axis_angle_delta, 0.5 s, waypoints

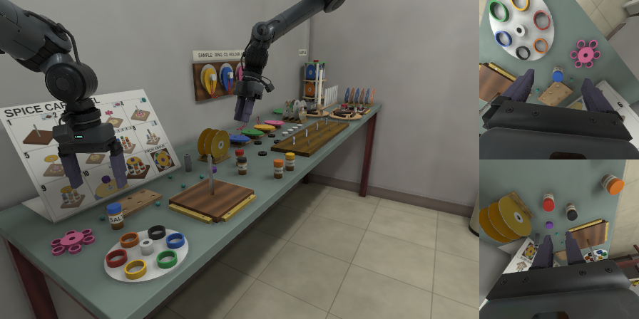R 299 -255 961, 7 37 -93, -98 19 0, 27. L 318 255 919, 0 -3 -100, 86 51 -2, 91. Base. Camera -257 527 1164, 55 -76 -35, -81 -58 -3

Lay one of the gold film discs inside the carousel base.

right position: 9.8 -6.6 -3.9; rotation: 0.82 -0.22 0.53 18.6; gripper: 1.8
left position: 6.8 3.8 -9.0; rotation: 0.44 0.24 0.87 11.4; gripper: 7.1
base: 0.0 0.0 0.0
